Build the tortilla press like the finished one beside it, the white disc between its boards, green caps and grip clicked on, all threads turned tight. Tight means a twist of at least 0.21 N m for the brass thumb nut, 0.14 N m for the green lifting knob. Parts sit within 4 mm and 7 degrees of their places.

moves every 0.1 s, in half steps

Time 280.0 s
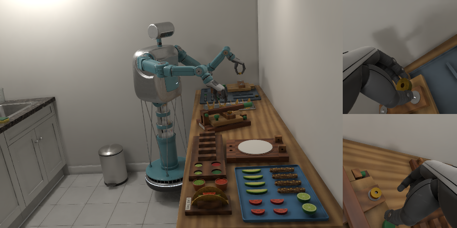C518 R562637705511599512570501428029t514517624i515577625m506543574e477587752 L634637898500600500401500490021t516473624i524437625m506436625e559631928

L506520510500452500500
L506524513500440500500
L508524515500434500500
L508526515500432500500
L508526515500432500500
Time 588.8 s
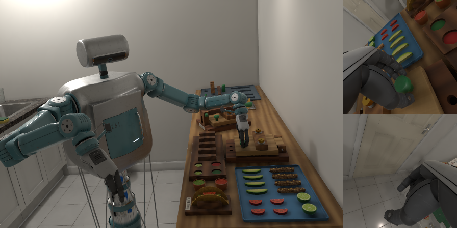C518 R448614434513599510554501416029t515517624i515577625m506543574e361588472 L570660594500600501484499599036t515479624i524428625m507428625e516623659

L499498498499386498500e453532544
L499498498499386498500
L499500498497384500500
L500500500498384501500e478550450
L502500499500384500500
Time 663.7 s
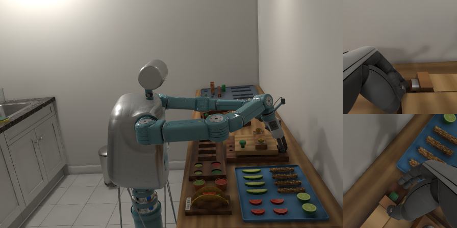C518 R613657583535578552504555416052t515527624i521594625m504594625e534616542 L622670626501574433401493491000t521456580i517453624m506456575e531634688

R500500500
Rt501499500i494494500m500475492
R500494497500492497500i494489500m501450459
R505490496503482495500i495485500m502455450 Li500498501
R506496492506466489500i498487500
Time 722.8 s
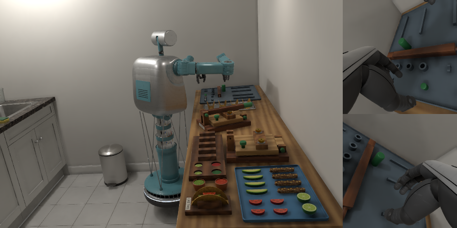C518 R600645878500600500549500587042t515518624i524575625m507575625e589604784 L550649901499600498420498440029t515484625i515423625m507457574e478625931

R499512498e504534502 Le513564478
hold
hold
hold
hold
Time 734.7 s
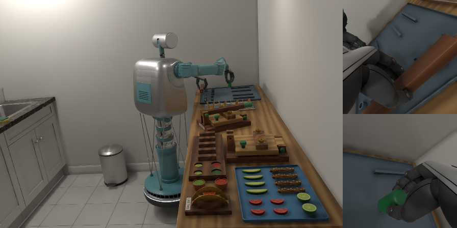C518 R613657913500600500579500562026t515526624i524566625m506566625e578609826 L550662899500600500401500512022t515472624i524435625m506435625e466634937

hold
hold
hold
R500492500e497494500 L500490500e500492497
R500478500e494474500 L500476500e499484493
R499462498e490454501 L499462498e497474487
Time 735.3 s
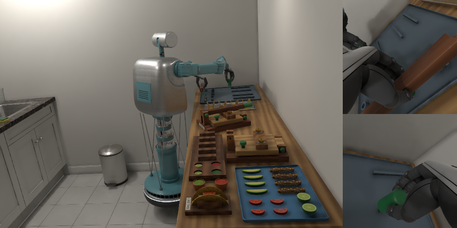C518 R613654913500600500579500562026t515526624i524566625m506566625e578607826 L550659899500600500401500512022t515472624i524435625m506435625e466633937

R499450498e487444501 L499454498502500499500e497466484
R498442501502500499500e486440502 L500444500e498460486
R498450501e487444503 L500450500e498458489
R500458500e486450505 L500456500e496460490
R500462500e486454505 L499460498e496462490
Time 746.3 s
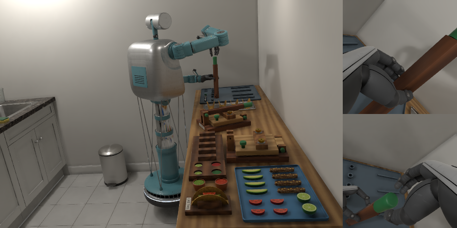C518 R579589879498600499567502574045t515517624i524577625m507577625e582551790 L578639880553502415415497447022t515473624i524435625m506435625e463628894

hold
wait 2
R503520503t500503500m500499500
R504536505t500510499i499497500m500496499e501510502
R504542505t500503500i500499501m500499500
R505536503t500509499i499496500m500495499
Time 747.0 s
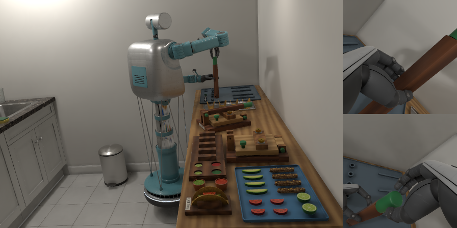C518 R579595879498600499567502574037t515523624i524575625m507575625e583553790 L578639880553502415415498447022t515473624i524435625m506435625e463628894

R504522502t500496500i500499500m500500501
hold
Rm500502500
hold
Rt500502500i500498500m500496499
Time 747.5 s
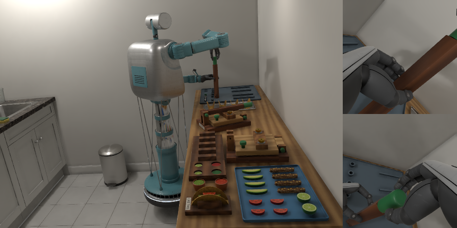C518 R580598880498600499567502574040t515519624i524574625m507575625e583554790 L578639880553502415415497447022t515473624i524435625m506435625e463628894

Rt500505500i500495500m500495500
hold
Rt500504500i500495500m500496500
Rt500503500i500495500m500495500
Rt500503500i500495500
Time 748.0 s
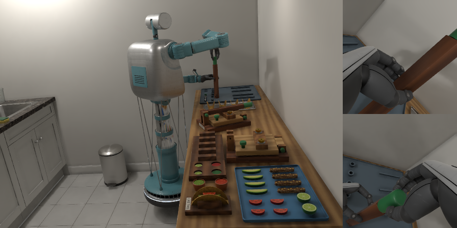C518 R580598880498600499567502574029t515524624i524568625m507568625e583554790 L578639880553502415415497447022t515473624i524435625m506435625e463628894

Rt500499500i501500500m500501500
Rt500504499i500499499m500500499
Rt500507499m500499499
Ri499498499m500497499
Ri499497499
hold
Rt501505499i500496500
Ri500497500
R500496500
R500494500
R500490500
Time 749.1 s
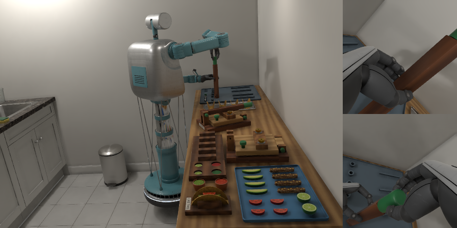C518 R580597880498600499567502574028t515525624i524568625m507568625e583554790 L578639880553502415415497447022t515473624i524435625m506435625e463628894

R498488501
hold
R500494500
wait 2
Rt500504499
Rt500501500i500499500m500499500
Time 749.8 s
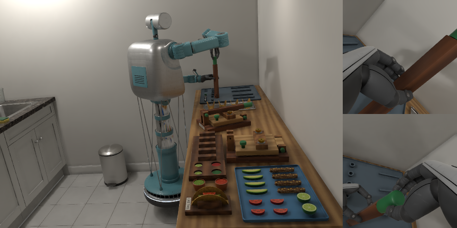C518 R580596880498600499567502574029t516524624i524568625m507568625e583553790 L578639880553502415415498447022t515473624i524435625m506435625e463628894

Rt500499500i500501500m500501500
Rt500499500i500502500m500502500
Rt500498500i500502500m500502500
Rt500498500i500503500m500503500
Rt500495500i500507500m500506500
Rt500495500m500506500
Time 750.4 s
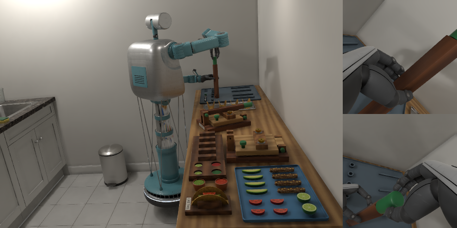C518 R580596880498600499567502574036t515521624i524572626m507572625e583553790 L578639880553502415415498447022t515473624i524435625m506435625e463628894

hold
hold
hold
hold
R500484500 L500478500
R503466497 L500452500
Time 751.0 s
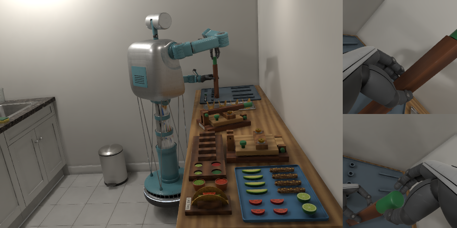C518 R580595879498600499567502574044t515517624i524576626m507576625e583553790 L578638880553502416416497446022t515473624i524435625m506435625e462628894

R515462484 L500424500
R529470466 L500408500
R541482453 L499398498
R546494446 L499396498
R538500456 L500400500
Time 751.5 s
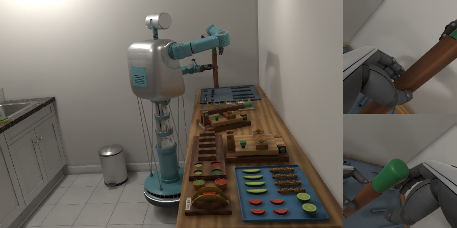C518 R588588871498600499567502574044t515517624i524576626m507576625e583552781 L578614880554503416416498446022t515473624i524435625m506435625e460620911

R525502470 L500406500
R512500487 L500428500
L500450500
L500474500
R500500500
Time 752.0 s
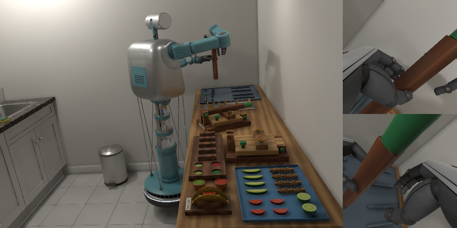C518 R591588867498600499567502574044t515517624i524576626m507576625e583552777 L578598880553502416416497447022t515473624i524435625m506435625e463616915

Lt503478493
hold
B500499499
B498490493
B494476484
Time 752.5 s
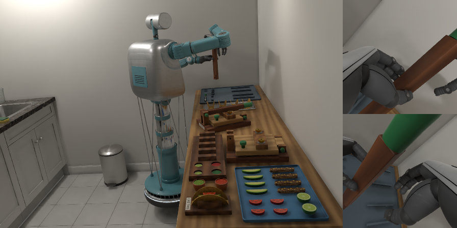C518 R593588863498600498568502573044t515517624i524576626m507576625e583552774 L580598877552502415415497448022t515473624i524435625m506435625e464616914

B492465476
B491462474
B493470480
B497486491
R492498512499500498500
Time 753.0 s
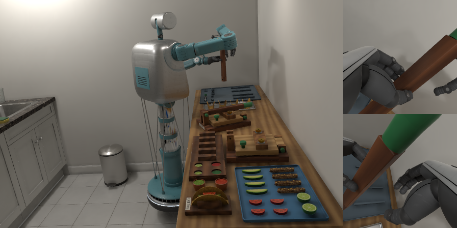C518 R603588839498600500573502569044t515517624i524576626m507576625e587552750 L591598853546502411411497454022t515473624i524435625m506435625e479616899

B500501500
hold
B499497498
B499495497
B499495496
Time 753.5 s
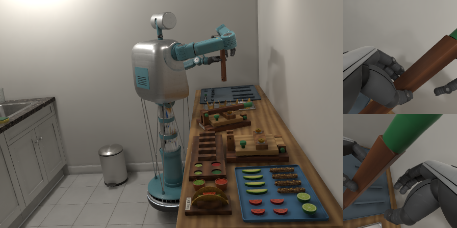C518 R603588838498600499573502568044t515517624i524576626m507576625e587552750 L592598852546502411411497454022t515473624i524435625m506435625e479616898

B499495496
B499494496
R500500497 B499493495
B498492495
B498491495
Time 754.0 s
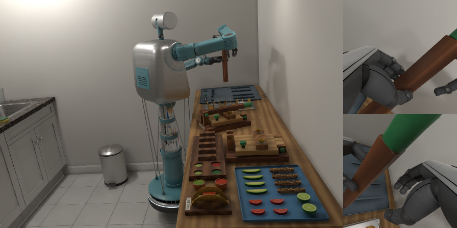C518 R605588832498600499574502567044t515517624i524576626m507576625e588552744 L594598847544502410410497456022t515473624i524435625m506435625e482616895

B498491494
B498491493
B498491493
B498490494
B498490494
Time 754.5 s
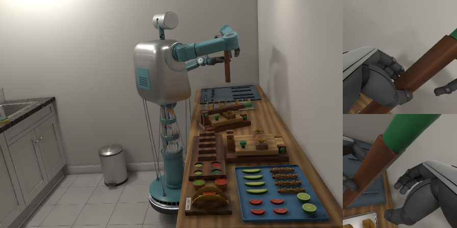C518 R608588824498600499576502565044t515517624i524576626m507576625e588552736 L597598839542502409409497458022t515473624i524435625m506435625e487616890

B498490493
B498490493
B498490493
B497490493
B497490493
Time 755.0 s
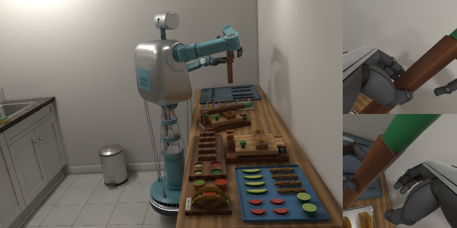C518 R611588815498600499578502563044t515517624i524576626m507576625e589552728 L600598830539502408408497461022t515473624i524435625m506435625e491616884

B498490493
B498490493
B498491494
B498492494
B499492494
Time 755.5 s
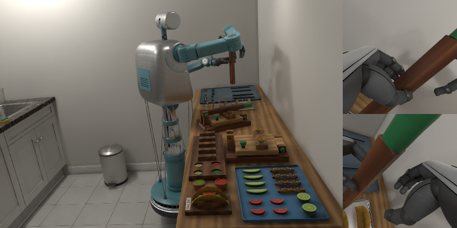C518 R613588806498600499579502561044t515517624i524576626m507576625e589552720 L603598822537502407407497463022t515473624i524435625m506435625e495616878

B499492495
B498493496
B498494496
Lt504478493i498511497 B499495496
B499495497
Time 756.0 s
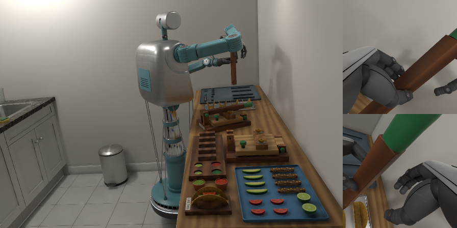C518 R615588801498600499580502559044t515517624i524576626m507576625e589552714 L605598816536502407407497464022t516473624i524435625m506435625e498616874

B499496498
B500497498
B500498498
hold
hold
hold
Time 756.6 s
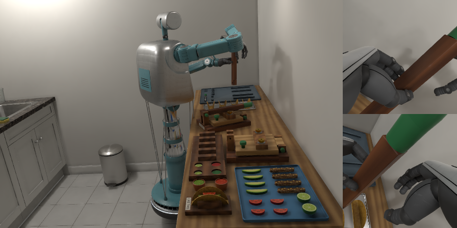C518 R615588799498600499581502559044t515517624i524576626m507576625e589552712 L606598815535502406406497465022t516473624i524435625m506435625e499616873

hold
hold
hold
hold
hold
hold
Lt502478493
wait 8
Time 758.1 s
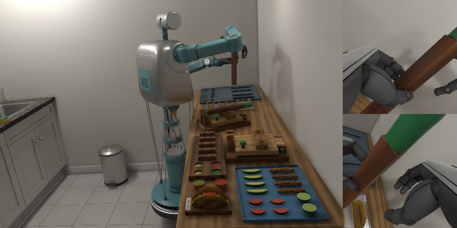C518 R615588799498600499581502559044t515517624i524576626m507576625e589552712 L606598815535502406406497465022t516473624i524435625m506435625e499616873

L500482500
L500466500
L500462500
L499470498
L500482500
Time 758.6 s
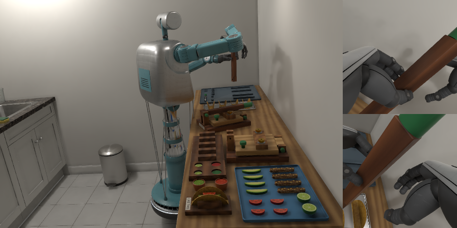C518 R615588799498600499581502559044t515517624i524576626m507576625e589552712 L606591815535502406406497465022t516473624i524435625m506435625e501615873

L500492500t501478493
hold
hold
B499498499
B494494494
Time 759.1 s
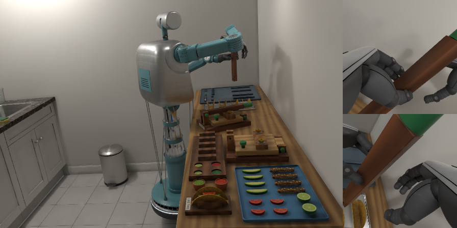C518 R615588798498600499581502559044t515517624i524576626m507576625e589552712 L606590814535502406406497465022t515473624i524435625m506435625e501615872

B488488488
B482481482
B476474476
B470469470
B465465465
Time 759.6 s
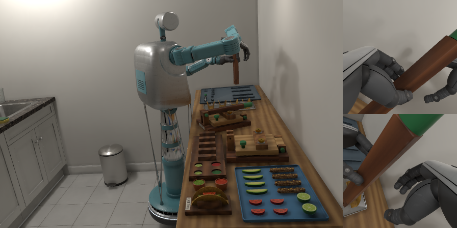C518 R612588768498600499586502551044t515517624i524576626m507576625e579552688 L603591785526502404404497474022t515473624i524435625m506435625e504615855

B461461462
B458457459
B455455456
B453453453
B452452453
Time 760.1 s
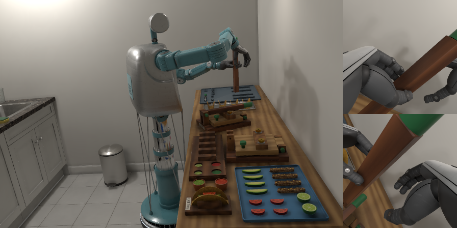C518 R597588712498600500593502536044t515517624i524576626m507576625e552552641 L591590730509502400400497490022t515473624i524435625m506435625e505615818

B452453453
B453454454
B455455455
B458457458
B461461461
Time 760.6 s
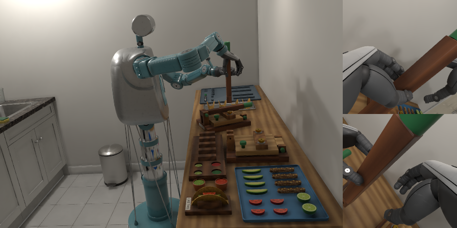C518 R572588659498600501598502519044t515517624i524576626m507576625e515552596 L570590677492502400400497508022t515473624i524435625m506435625e500615778

B465465466
B470469470
B475474475
B481480481
B487487487
